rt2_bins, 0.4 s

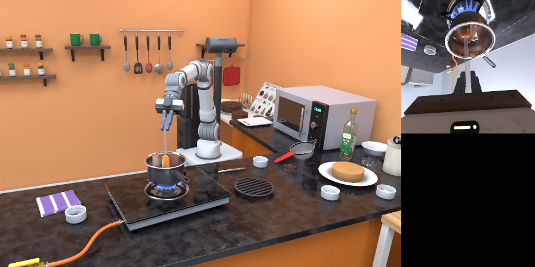R 492 -511 316, 50 -49 -71, 70 72 0, 11. Base. Camera 1650 -1088 740, -79 51 -33, 54 84 2

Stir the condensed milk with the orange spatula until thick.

0 158 89 128 128 128 128 255 128 128 128
